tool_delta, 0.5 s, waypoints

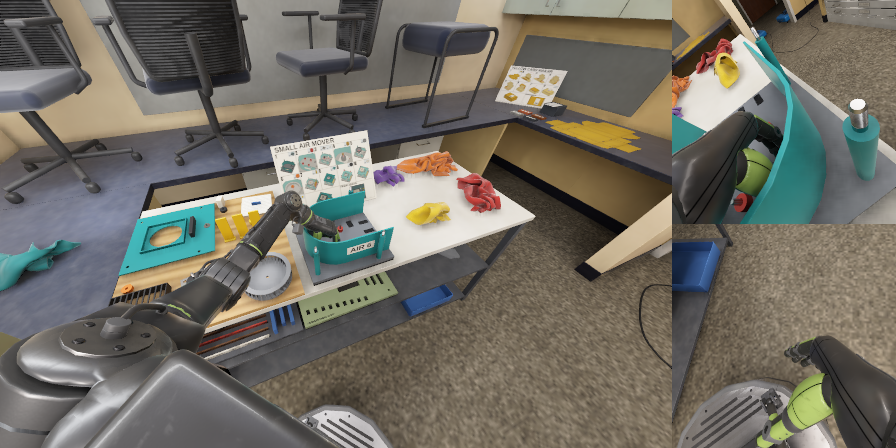R 287 927 -85, -56 69 45, 82 53 21, 96, tips 15 -12 123, 21 106 124, 4 106 125, -13 107 122, -28 104 102. L -31 626 517, 3 99 -13, -98 1 -20, 13, tips 15 -31 124, 24 -57 125, 7 -60 125, -10 -43 55, -22 -42 51. Base. Head 25 44. Camera 1427, 0 70 72, 100 0 0

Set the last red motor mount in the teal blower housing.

R500500500500500500500t500500500i500500500m500500500r500500500l500500500 L499500507500500500487t500487496i499505498m499508497r500500501l500500500 B500500500
